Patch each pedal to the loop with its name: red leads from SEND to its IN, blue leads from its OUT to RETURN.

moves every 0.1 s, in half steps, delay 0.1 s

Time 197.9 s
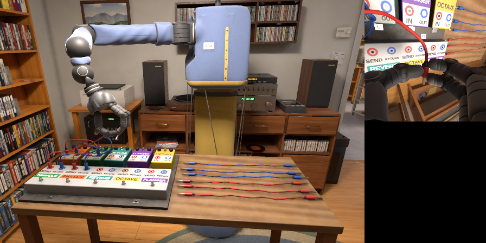C518 R436576457548586482586450489006t500485659i515514659m485513661e373479572

R448482532529556475500
R448482532529556475500
R448480532532556475500
R450480533532554475500
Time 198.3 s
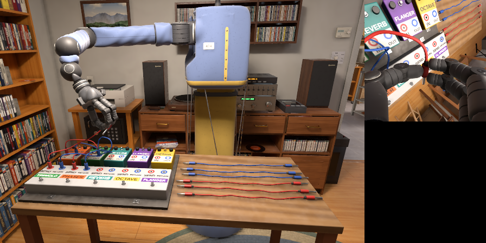C518 R425571465554581478562443446006t500485659i515514659m485513661e369482586

R449480530534552474500
R449482530535550472500
R449482530535550472500e485494571
R450482533535550472500e484492572
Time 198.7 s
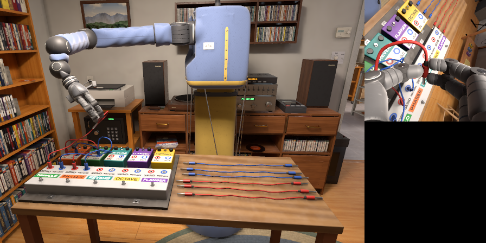C518 R414566472561575474524452416006t500485659i515514659m485513661e366483599

R450480533538548472500
R450482533538546472500
R451486531538546472500
R454494530539544470500
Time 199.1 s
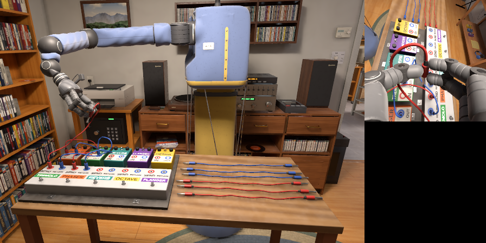C518 R402561480566569471483477404006t500485659i515514659m485513661e364482609

R458516524531536465500
R467550513510520460500
R475572506494508459500
R484572504490502466500e500522507
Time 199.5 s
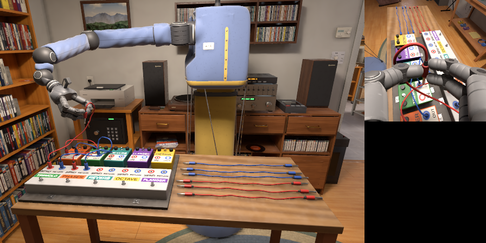C518 R394566485577554466460500408006t500485659i515514659m485513661e364484616

R492566502489502472500
R497564498487502476500t500512493i500493496m500485491
R496570500489502479500t500513492i500492495m500484490
R496576500491502480500t500514492m500483490e506548490
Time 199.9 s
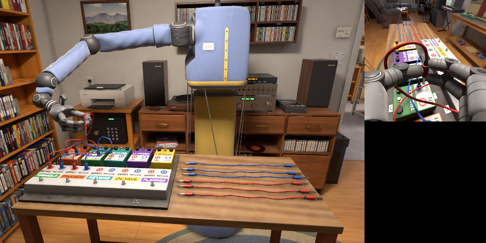C518 R392579486586534462459501409006t500485659i515514659m485513661e364490614

R498576499492500486500
R503572499
R504564498t500513492i500493495m500484490
R503552499500502500500t500511494i500495497m500486492
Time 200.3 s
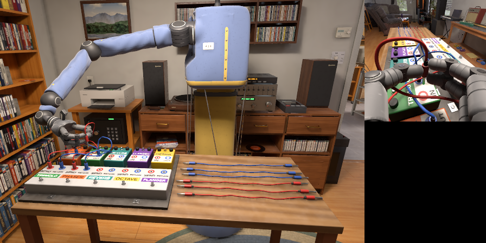C518 R391594486589526461460500408006t500485659i515514659m485513661e366499609

R501534498t500510494m500487492
R502514497t500512493m500487494
hold
hold
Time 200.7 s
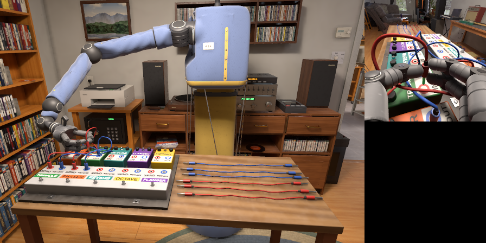C518 R391600486588526461459500409006t500485659i515514659m485513662e367504607

R502508497500500507500e497498512
R502514497499500513500e496490511
R501512498501500510500e498498511
R499510497e503502507
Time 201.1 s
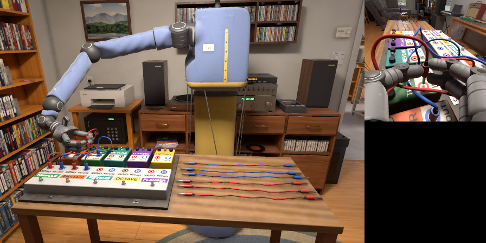C518 R391601486587530461459498409006t500485659i515514659m485514662e366502607

R502516497
R502514497
R504516498
R504518498t500512492i500493496m500486492
